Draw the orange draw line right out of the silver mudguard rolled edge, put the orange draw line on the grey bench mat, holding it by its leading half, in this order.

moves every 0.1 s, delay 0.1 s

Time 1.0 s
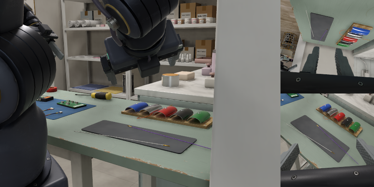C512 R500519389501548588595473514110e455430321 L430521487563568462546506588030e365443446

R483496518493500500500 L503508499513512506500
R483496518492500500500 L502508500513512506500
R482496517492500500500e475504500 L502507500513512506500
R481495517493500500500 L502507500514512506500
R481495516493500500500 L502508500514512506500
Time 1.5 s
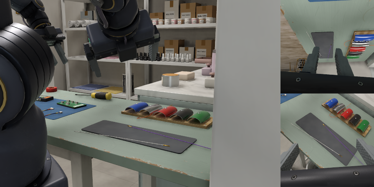C512 R491517399502560580595475517110e441432319 L432525487546582468565493575030e368442446

R481495516493500500500 L502508500513512506500
R480495515493500500500 L503508500513512506500
R480495514493500500500 L503507501513512506500
R479495514493500500500 L502507501513512506500
R478495513494500501500 L501507501513512506500
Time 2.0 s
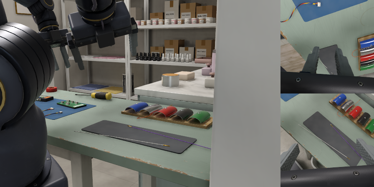C512 R481515408502571570595477520110e430434321 L433530488531593481582485556030e371441444

R478495512495500501500e476508511 L502507501513512506500
R478494512495500500500 L503507501514513506500
R478495512496500500500 L502508502514513506500
R479495510 L502507502513512506500
R482496508 L503507502513512506500
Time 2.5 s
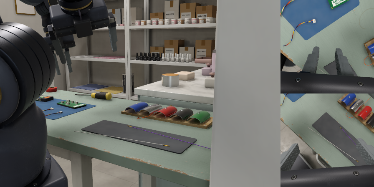C512 R469513415502577563595479522110e417439326 L434535490517598499594484531030e374440443

R486497506500499500500 L503507501513512506500
R491497504 L503508501514512506500
R496498501 L504508502514512506500
L504508502513512506500
L504508501513512506500
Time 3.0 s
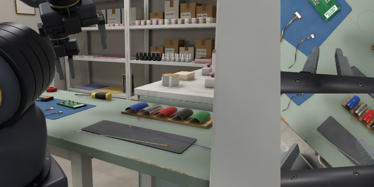C512 R464512418502577563595479523110e412441326 L436539491508598520599491505030e378439441

L504508501512511505500
L505509501512510505500
L503506501508507504500
L502503500504504502500
hold
